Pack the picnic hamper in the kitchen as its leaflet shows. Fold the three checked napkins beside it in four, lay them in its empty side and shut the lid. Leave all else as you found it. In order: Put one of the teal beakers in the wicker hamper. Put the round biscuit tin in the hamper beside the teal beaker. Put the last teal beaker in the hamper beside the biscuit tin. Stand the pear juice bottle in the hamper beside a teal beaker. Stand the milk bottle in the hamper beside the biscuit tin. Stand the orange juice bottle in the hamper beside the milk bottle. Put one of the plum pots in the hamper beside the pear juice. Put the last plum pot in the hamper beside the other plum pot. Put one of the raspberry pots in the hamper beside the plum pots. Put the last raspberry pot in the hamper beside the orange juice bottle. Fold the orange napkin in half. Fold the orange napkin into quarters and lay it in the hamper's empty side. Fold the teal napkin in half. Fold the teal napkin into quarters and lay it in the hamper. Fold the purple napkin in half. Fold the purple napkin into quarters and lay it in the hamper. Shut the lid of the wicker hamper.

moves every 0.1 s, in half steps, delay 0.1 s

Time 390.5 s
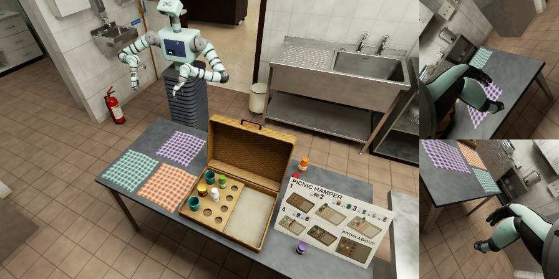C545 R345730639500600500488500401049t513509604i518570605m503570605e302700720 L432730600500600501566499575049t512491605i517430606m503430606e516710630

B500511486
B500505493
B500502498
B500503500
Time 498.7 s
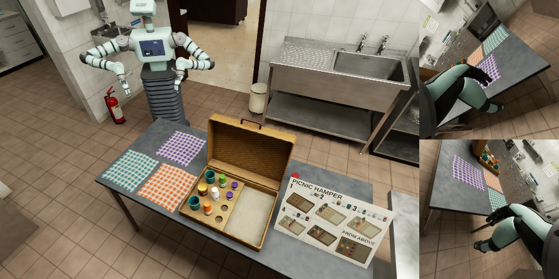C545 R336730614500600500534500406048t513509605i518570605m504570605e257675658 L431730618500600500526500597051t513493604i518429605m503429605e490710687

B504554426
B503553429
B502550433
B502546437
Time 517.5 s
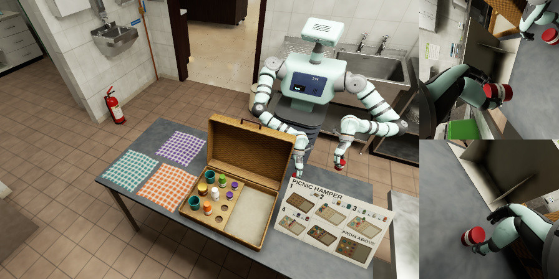C545 R617767446500600500483500402060t513503605i518576605m504576605e566706519 L659730433527592472572500569031t513484604i518441605m503440605e736703469

hold
R500502503
R500506503
R498510504
R498514504
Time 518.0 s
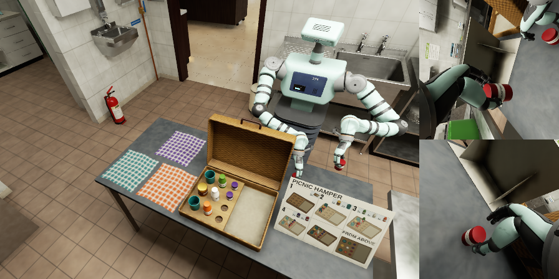C545 R617768447500600500483500402060t513503605i518576605m504576605e567706519 L659730433527592472572500569031t513484604i518441605m503440605e736703469

R498516504499498498500
R498516504
R498516504
R500514503
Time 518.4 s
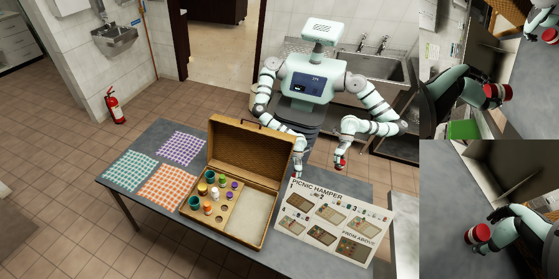C545 R617772447500600500484500401060t513503605i518576605m504576605e567708520 L659730433527592472572500569031t513484604i518441605m503440605e736703469

R500512503 Lt501479495i499513497m501509497
R500510503
R500508503
R500504503
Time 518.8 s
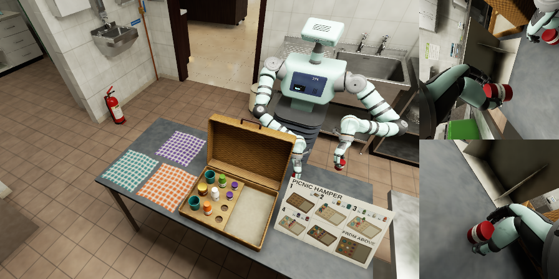C545 R617776447500600500484500401060t513503605i518576605m504576605e569710520 L659730433527592472572500569031t513484604i518440605m503440605e736703469

hold
hold
Rt500503500i500498500m500497500
Rt500508500i500492500m500492500
Rt500512500i500489500m500488500
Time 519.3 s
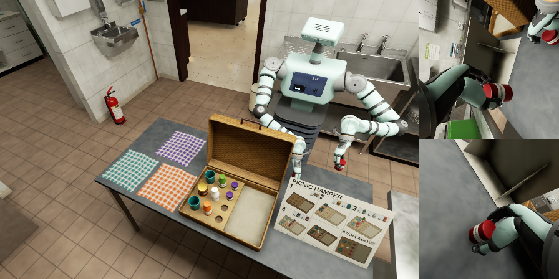C545 R617777447500600500484500401058t513504605i518575605m504574605e569710520 L659730433527592472572500569031t512484604i517441605m503440605e736703469

Rt500511500i500489500m500488500
Rt500511500i500488500m500488500
Rt500510500i500489500m500490500
Rt499500500i500497500m500501500
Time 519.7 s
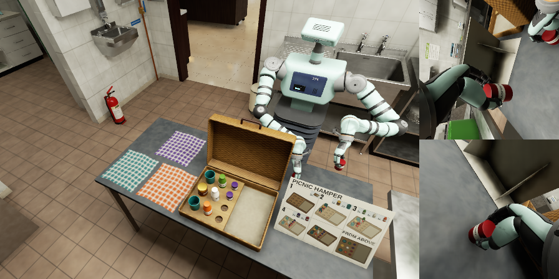C545 R617777447500600500484500401033t513515605i518562606m504561606e569710520 L659730433527592472572500569031t512484604i517441605m503440605e736703469

Rt500506499i499496499m500499499
Rt501515496i499492497m500497498
Rt502518495i499490497m500494498
Rt502514497i500492498m500496499
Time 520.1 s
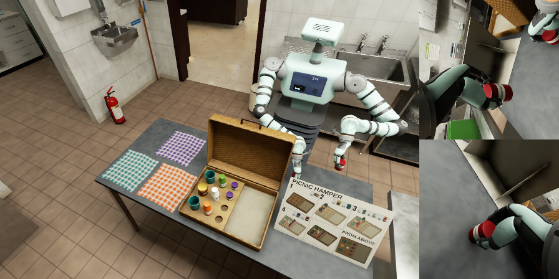C545 R617777447500600500484500401032t513516604i518560605m503561605e569710520 L659730433527592472572500569031t512484604i517441605m503440605e736703469

Rt501515497i500489498m500493499
hold
hold
hold
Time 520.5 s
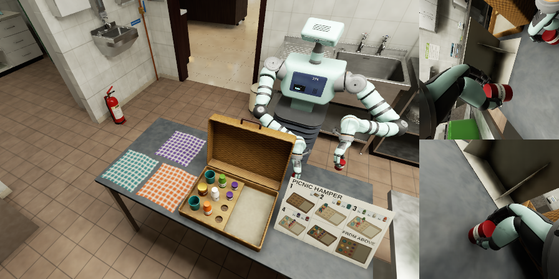C545 R617777447500600500484500401031t513516604i518560605m503560606e569710520 L659730433527592472572500569031t512484604i517441605m503440605e736703469

R501480504
R501464507
R502448509e484478493
R503436510t501516497e481472490
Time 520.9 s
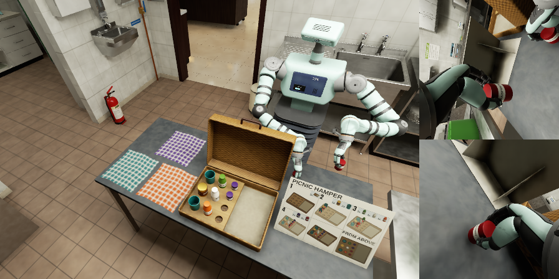C545 R617772448500600500484500401031t513516604i518560606m503560606e568709520 L659730433527592472572500569031t512484604i517441605m503440605e736703469

R505430512t502519496i499488497m501494498e482474491
R503430513t502521495i499487496m501493497e482476491
R494436515i499486496m501492497e478476495
R483446520
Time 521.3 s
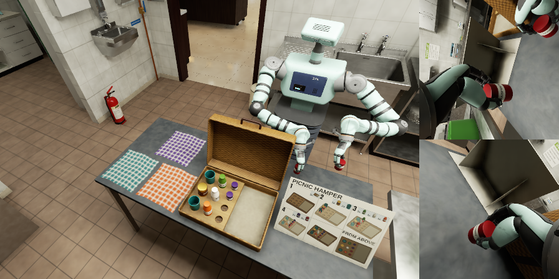C545 R618757450501600499484499401031t513516604i518559605m504560605e563703519 L659730433527592472572500569031t512484604i517441605m503440605e736703469

R471456527m500493498
R459466532501502502500
R449474535
R444476537
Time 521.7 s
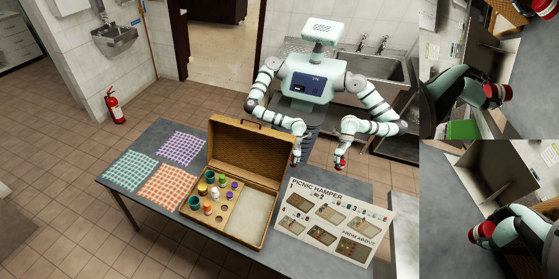C545 R611749455500600499483499401031t513516604i518559605m503559605e554700521 L659730433527592472572500569031t512484604i517441605m503440605e736703469

R443478538
R444478539e446478535
R443478538502502499500
R443478538
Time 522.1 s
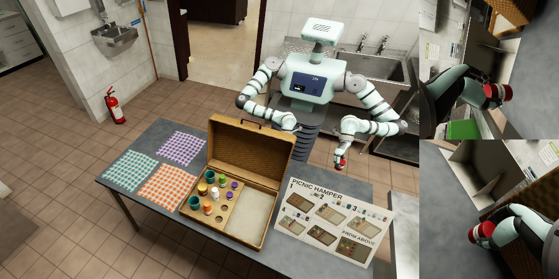C545 R598744463500600499483499401031t513516604i518559605m503559605e542697529 L659730433527592472572500569031t512484604i517441605m503440605e736703469

R444480539
R443478538501502502500
R443478538
R444480537
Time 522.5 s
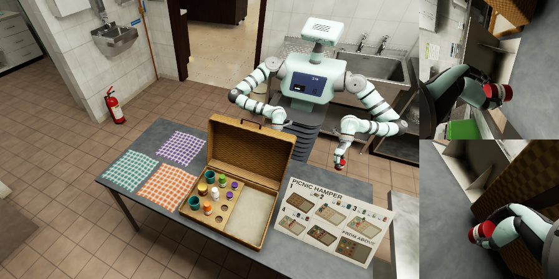C545 R586740471500600500482500402031t513516604i518559605m503559605e532692539 L659730433527592472572500569031t512484604i517441605m503440605e736703470

R444478537
R444478537500502500500
R446478538
R446478538
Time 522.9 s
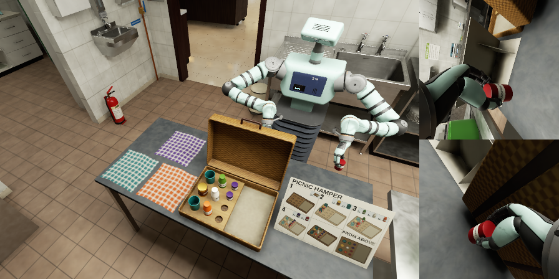C545 R573736479500600499481499402031t513516604i518559605m503559605e523687551 L659730433527592472572500569031t512484604i517441605m503440605e736703470

R444478537
R446478535501502502500
R453480532
R462484527
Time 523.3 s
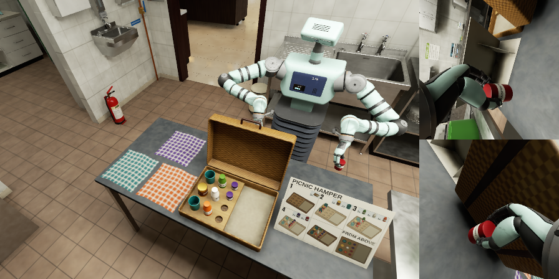C545 R563732486500600500480500402031t513516604i518559605m503559605e517680565 L659730433527592472572500569031t512484604i517441605m503440605e736703470

R474488519
R482490513
hold
hold
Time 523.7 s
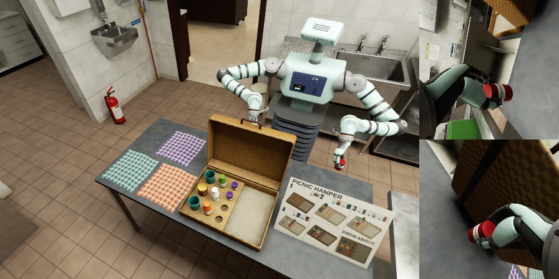C545 R556730490499600500480500402031t513516604i518559605m503559605e516676572 L659730433527592472572500569031t512484604i517441605m503440605e736703469

R501498502
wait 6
B500499500
B500496500
B499491500
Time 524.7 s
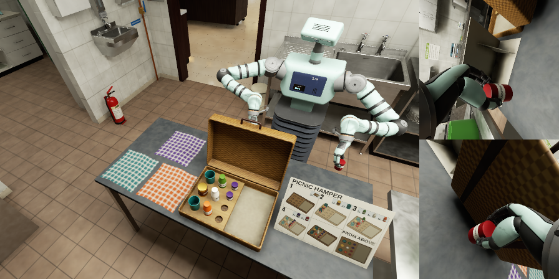C545 R556730490499600500480500402031t513516604i518559605m503559605e516676573 L659730433527592472572500569031t512484604i517441605m503440605e736703470

R498498504 B498487500
B497482501
B497477501
L497496505 B497473500
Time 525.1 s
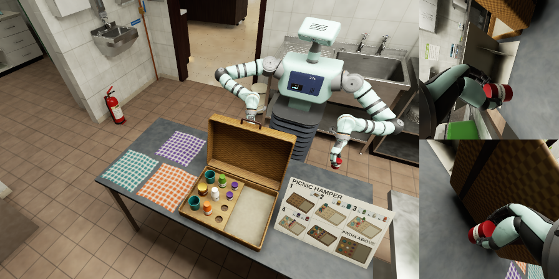C545 R552730493499600500480500402031t513516604i518559605m503559605e511676576 L655730436527592472572500570031t512484604i517441605m503440605e732703473

B496469500
B495465501
B495460501
B494457501
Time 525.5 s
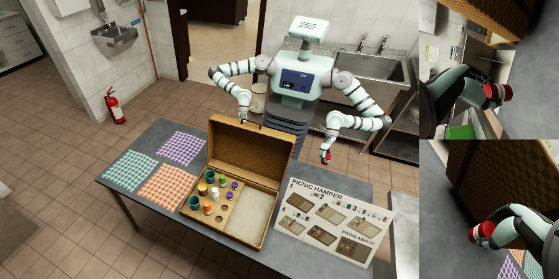C545 R540730501499600500480500402031t513516604i518559605m503559605e500676584 L644730444527592472572499570031t512484604i517441605m503440605e721703481

B494453501
B493450501
B493447501
B493443501
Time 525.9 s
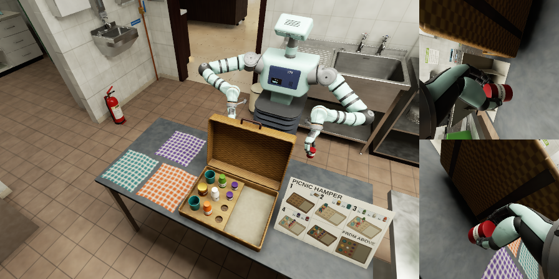C545 R524730513499600500480500402031t513516604i518559605m503559605e483676596 L627730457527592472572500570031t512484604i517441605m503440605e704703494

B492440501
B492438501
B492436501
B491434501
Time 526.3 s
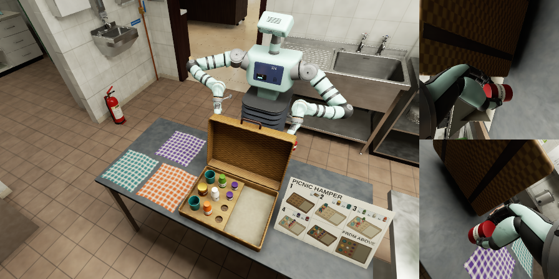C545 R502730529499600500481500402031t513516604i518559605m503559605e461676611 L606730472528592473571500570031t512484604i517441605m503440605e683703510

Lt502478494 B491432501
B491431501
B490430501
B490429501
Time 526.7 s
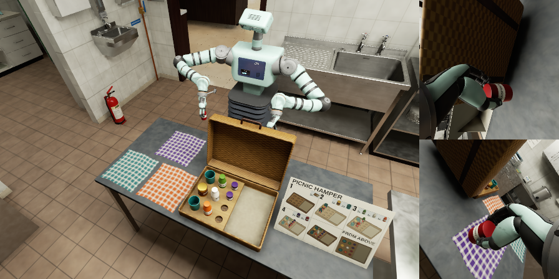C545 R478730546499600500481500402031t513516604i518559605m503559605e436676628 L582730490528592473571500570031t513484604i517441606m503440605e658703528

B491427502
B491427502
B490427501
B490428501
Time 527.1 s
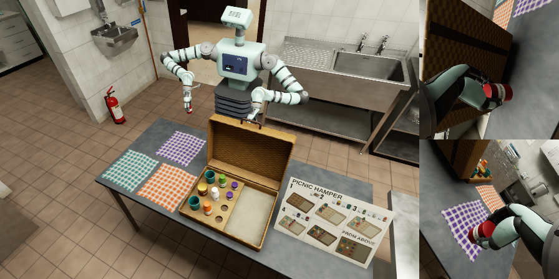C545 R451730565499600500482500402031t513516604i518559605m503559605e410676646 L556730509528592473571500571031t513484604i517441606m503440605e632703547

B491428501
R504496502 B491429501
B491431501
B491432502
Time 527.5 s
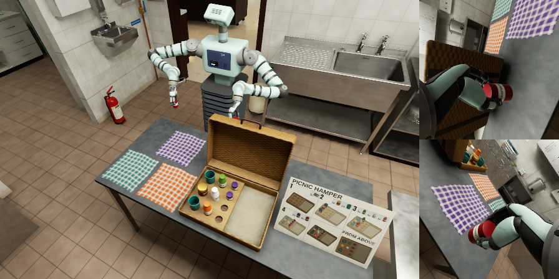C545 R425730583499600500482500402031t513516604i518559605m503559605e383676664 L529730528528592473571500571031t513484604i517441606m503440605e606703566

B491433502
B491435501
B492438501
B492441501
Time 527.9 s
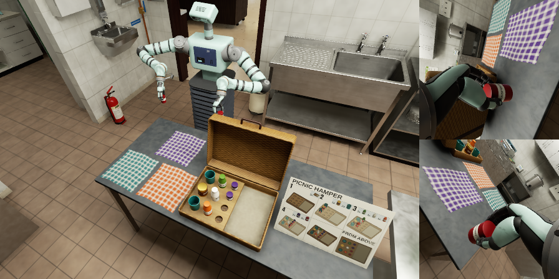C545 R400730600499600500482500402031t513516604i518559605m503559605e358676681 L505730546528592473570499571031t513484604i517441606m503440605e581703584

B492443501
Rt502522494m501492497 B493446501
B494450501
B494453501
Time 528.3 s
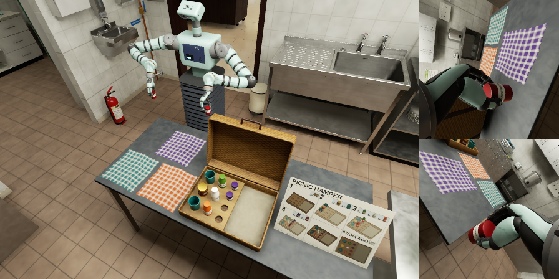C545 R379730615500600500483500402031t513516604i518559605m503559605e337676695 L484730561528592473570499571031t513484604i517441606m503440605e560703599

B494456501
B495460501
B495464500
B496468500
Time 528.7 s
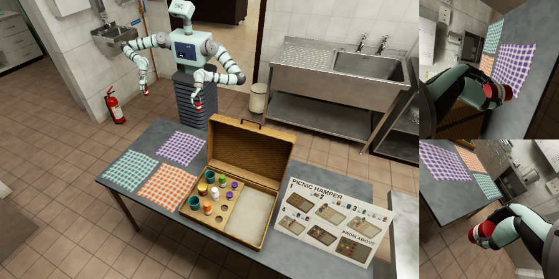C545 R363730626500600500483500401031t513516604i518559605m504559605e321676706 L468730572528592473570499572031t513484604i517441606m503440605e544703610

B497473501
B497477501
B497481500
B498486500
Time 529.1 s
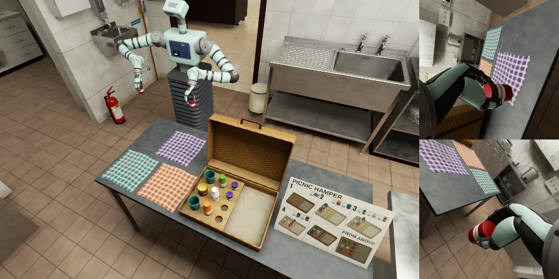C545 R353730633500600500483500401031t513516604i518559605m504559605e310676713 L458730579529592473570499572031t513484604i517441606m503440605e534703618

B499490500
hold
B500498502
B500495506
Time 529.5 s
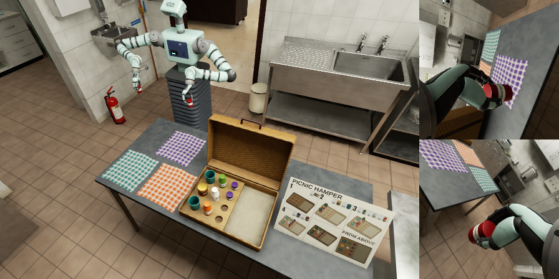C545 R349730636500600500483500401031t513516604i518559605m504559605e306676716 L454729582529592473570499572031t513484604i517441606m503440605e530703620

B500491512
B500486519
B500480526
B501475532
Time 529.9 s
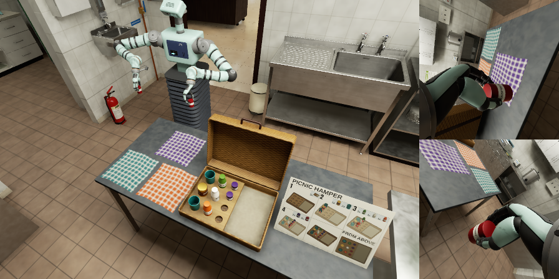C545 R349730633499600500487500401031t513516604i518559605m504559605e303676713 L456730583529592474567500574031t513484604i517441606m503440605e530703625

B501471538
Rt503521495 B501467544
B502463550
B502459555
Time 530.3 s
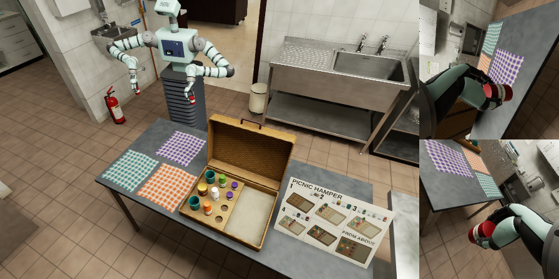C545 R346730629499600500498500400031t513516604i518559605m504559605e291676702 L458730592532592478558500581031t513484604i517441606m503440605e527703642

B502455560
B503451564
B503448568
B503446571
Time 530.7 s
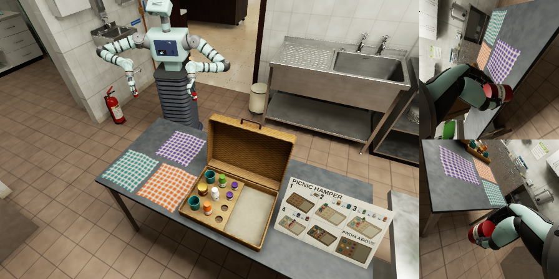C545 R344730622499600500514500401031t514516605i518559605m504559605e276676683 L461730603535592483544500590031t513484604i517441606m503440605e519703666

B504443574
B504441577
B504440579
B505439581
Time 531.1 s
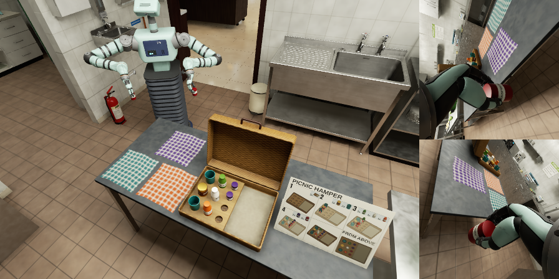C545 R342730610499600500539500408031t514516605i518559605m504559605e263676655 L460730621538592492520500598031t513484604i517441606m503440605e502704695

Rt501522495 B505438582
B505438582
B505437582
B505438582
